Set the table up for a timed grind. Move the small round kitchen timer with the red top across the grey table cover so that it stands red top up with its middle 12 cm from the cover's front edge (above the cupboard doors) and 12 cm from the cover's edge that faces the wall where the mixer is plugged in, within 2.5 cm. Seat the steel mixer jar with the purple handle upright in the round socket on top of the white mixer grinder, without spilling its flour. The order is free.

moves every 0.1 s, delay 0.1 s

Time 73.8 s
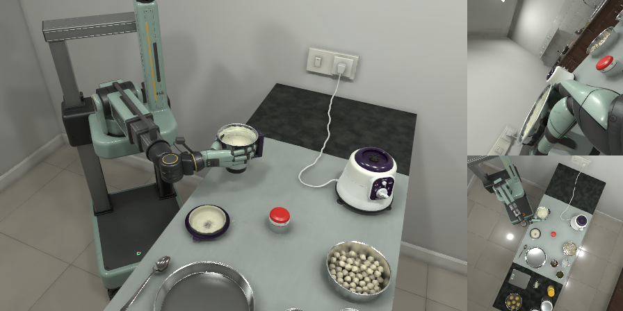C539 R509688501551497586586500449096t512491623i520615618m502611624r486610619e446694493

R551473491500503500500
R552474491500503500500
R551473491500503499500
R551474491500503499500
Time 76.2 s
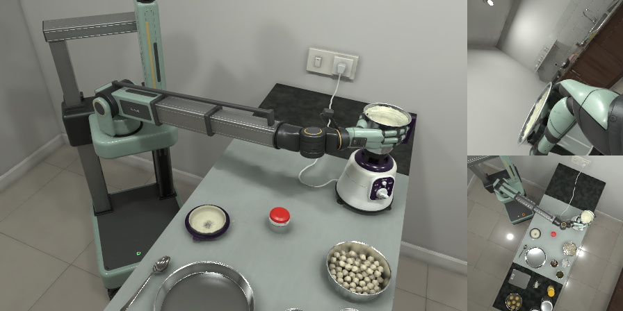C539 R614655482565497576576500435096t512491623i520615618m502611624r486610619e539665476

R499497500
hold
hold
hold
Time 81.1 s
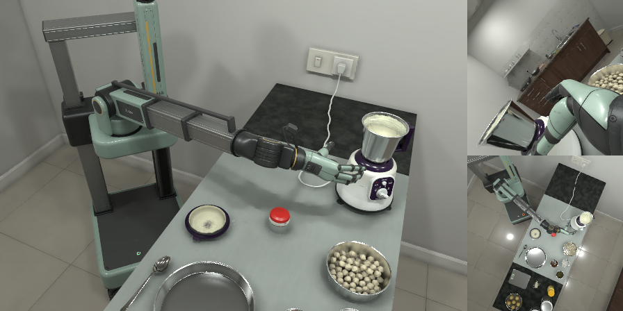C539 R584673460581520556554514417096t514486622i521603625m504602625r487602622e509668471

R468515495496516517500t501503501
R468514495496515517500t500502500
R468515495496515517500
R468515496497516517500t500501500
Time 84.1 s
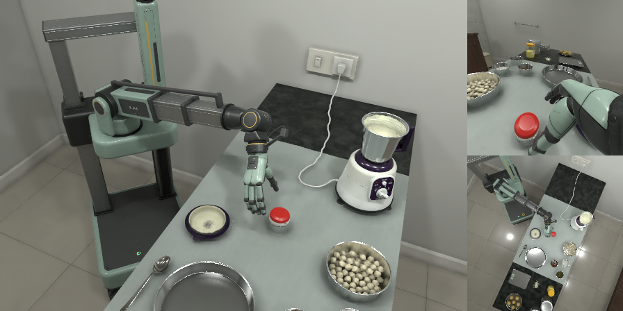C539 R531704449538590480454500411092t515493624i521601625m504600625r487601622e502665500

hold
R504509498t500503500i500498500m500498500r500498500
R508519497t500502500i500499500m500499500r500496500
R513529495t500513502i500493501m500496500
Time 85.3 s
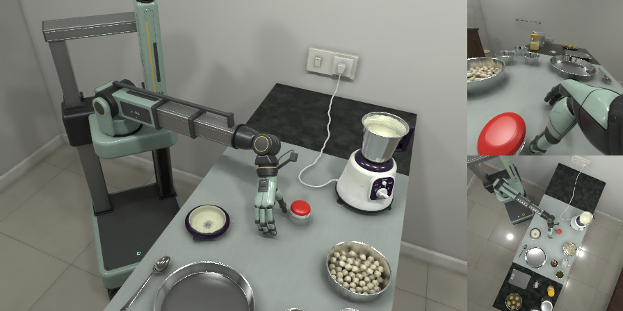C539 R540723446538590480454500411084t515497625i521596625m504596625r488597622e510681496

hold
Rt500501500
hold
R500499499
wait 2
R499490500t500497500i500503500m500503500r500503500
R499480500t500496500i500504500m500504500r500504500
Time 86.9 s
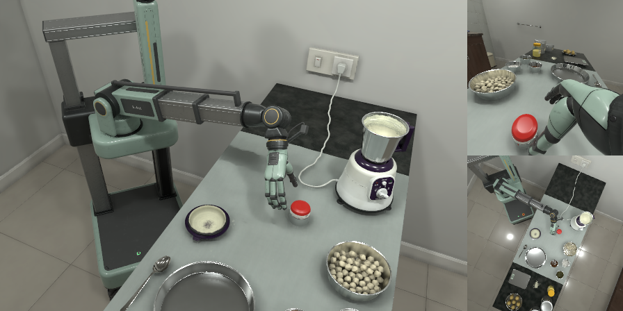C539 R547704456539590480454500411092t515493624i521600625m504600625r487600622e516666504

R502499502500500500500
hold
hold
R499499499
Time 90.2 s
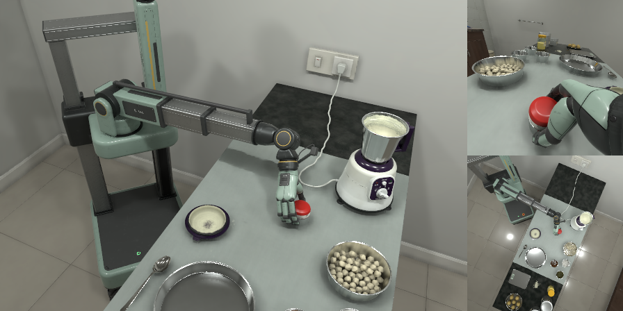C539 R557723453539590480454500411059t515509624i521584625m504582625r488581621e525682502

Rt500513499i500493499m500498499
hold
Rt501513499i500493499m500496499r500499500
Ri500492500
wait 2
R498490501
R495481505
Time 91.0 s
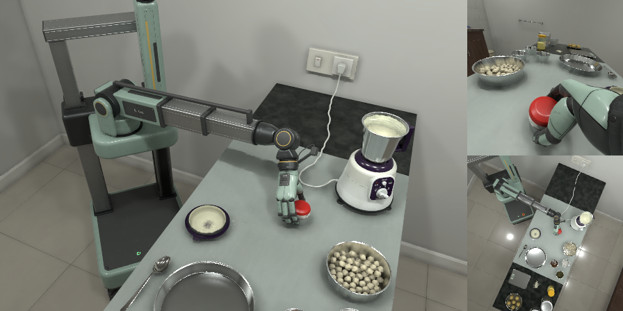C539 R557723453539590480454500411056t515511624i521582625m504582625r488577622e525682502

R487475516500498500500
R477475528500496500500
R469483539500494500500
R464490545500494500500
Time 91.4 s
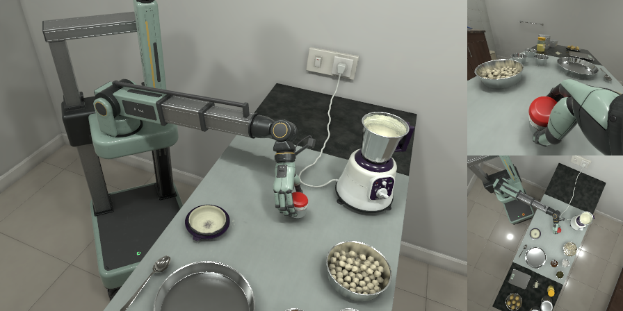C539 R554718457539590480455500411056t515511624i521582625m504582625r488577622e521676506

R462497548500494500500
R463498550500493500500
R466498552500493500500
R469499554500493500500
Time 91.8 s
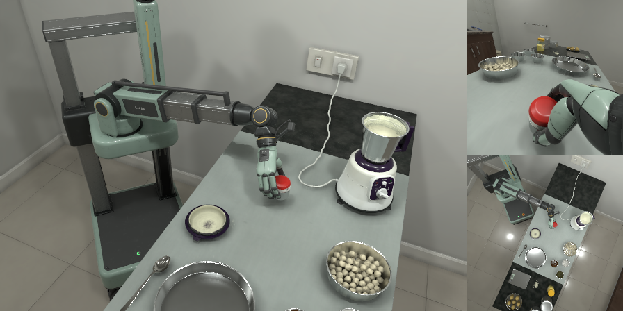C539 R541715475540590483463500407056t515511624i521582625m504582625r488577622e506675521

R474499556501493500500
R477499557501493500500
R482499559501493500500
R486499560501493500500
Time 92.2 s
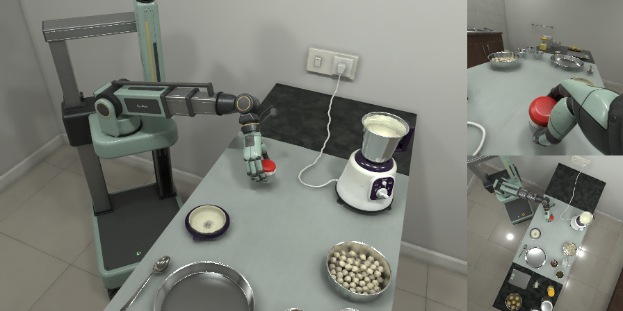C539 R532714495542590487471500404056t515511624i521582625m504582625r488577622e493675538

R490499560500493500500
R492500560500493500500
R494503559501494500500
R495506555501494500500
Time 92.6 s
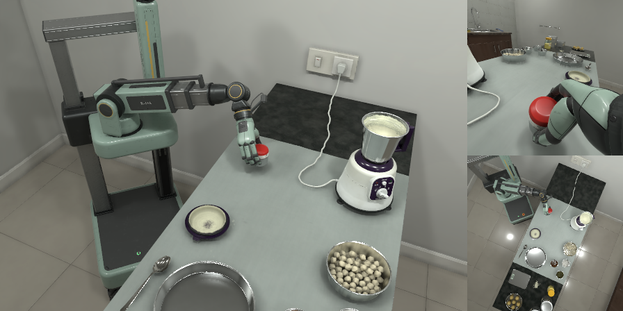C539 R528714514543590490478499403056t515511624i521582625m504582625r488577622e485676555

R496513541
R497517526501497500500
R499514512501498500500
R499507504
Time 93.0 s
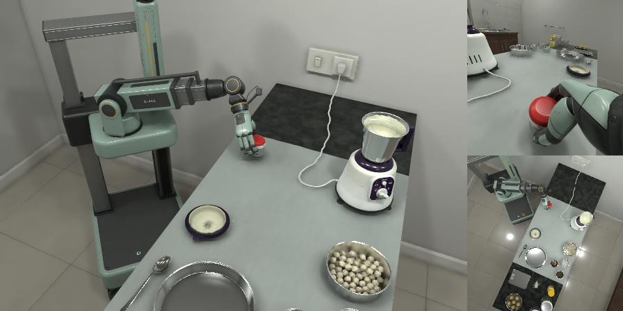C539 R527719532543590492484499401056t515511624i521582625m504582625r488577622e482680567

R499502500
hold
hold
hold
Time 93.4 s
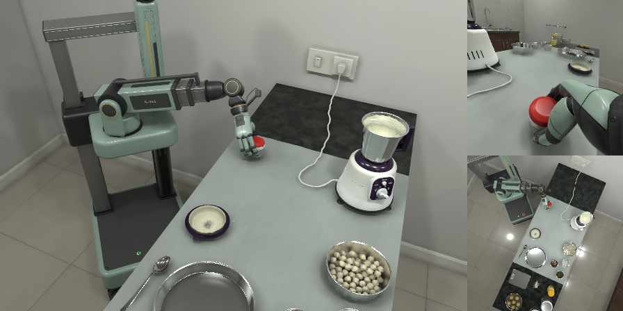C539 R527721534543590493485500401056t515511624i521582625m504582625r488577622e481681568

R499503499
R499508499
R499508499
hold
hold
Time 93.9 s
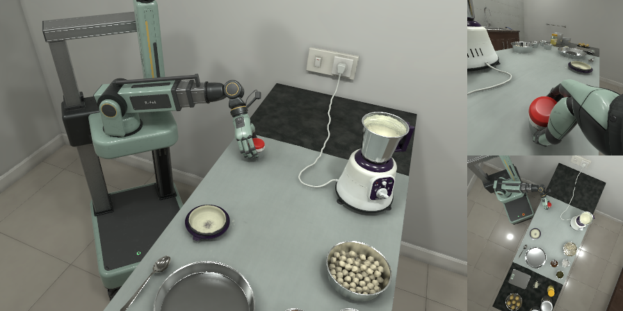C539 R527723534543590493485500401056t515511624i521582625m504582625r488577622e481683568

hold
R500500499t500506500i500496500m500498500
Rt499500500i499500500m500499500
Rt500499500i500501500m500501500r500501500
hold
Rt500499500i500501500m500501500r500502500
Ri500501500m500502500r500502500
Rt500495500i500505500m500505500r500506500
Rt500492500i500508500m500508500r500512500
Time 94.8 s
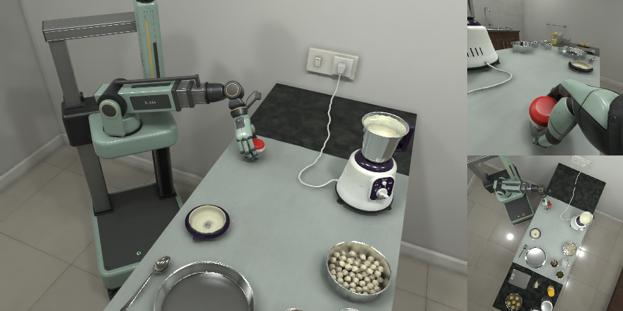C539 R527723534543590493485500401061t515509624i521585625m504585625r488579622e481683568

Rt500491500i500509500m500509500r500515500
Rm500506500
hold
hold
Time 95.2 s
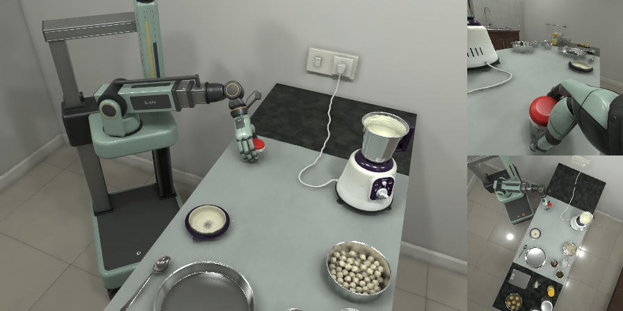C539 R527723534543590493485500401079t515500624i521594626m504594625r488594622e481683568

R499493499
R499483499
R498468499
R496454499
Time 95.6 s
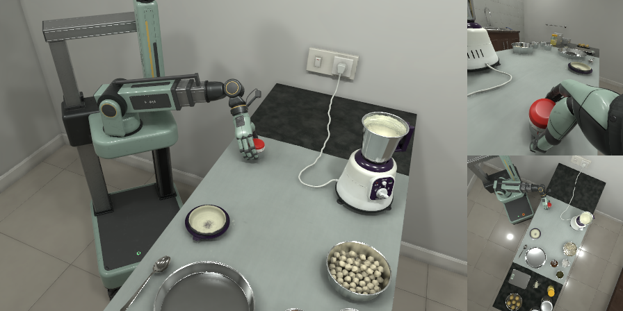C539 R527720534543590493485500401081t515499624i521594626m504594625r488595622e481682568

R492446500
R488443501
R487447501
R488456501
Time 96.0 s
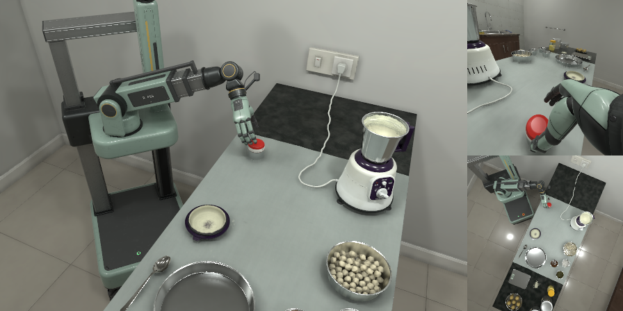C539 R524702534543590494485500401081t515499624i521594626m504594625r488595622e480668568

R491470500
hold
R498494499
hold
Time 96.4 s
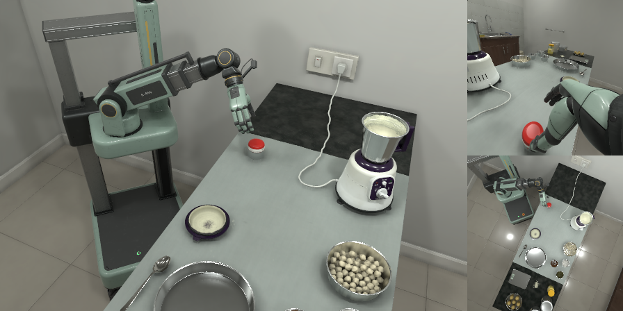C539 R521692535543590494485500401081t515499624i521594626m504594625r488595622e478659568

hold
hold
hold
hold
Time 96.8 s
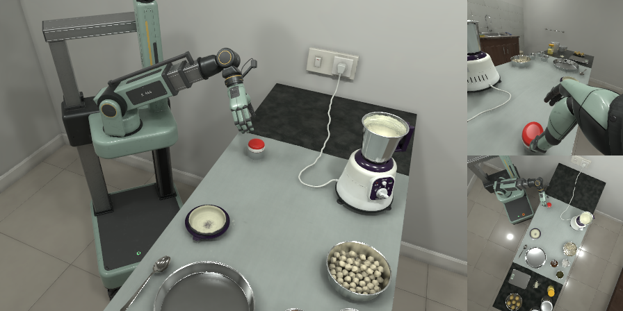C539 R522692535543590493485500401081t515499624i521594626m504594625r488595622e478658568

hold
hold
hold
hold
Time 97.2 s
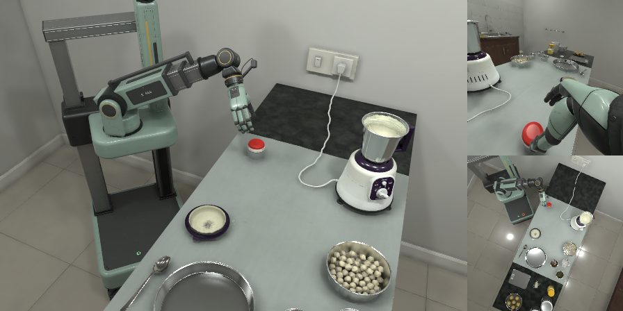C539 R522692535543590493485500401081t515499624i521594626m504594625r488595622e478658568

done
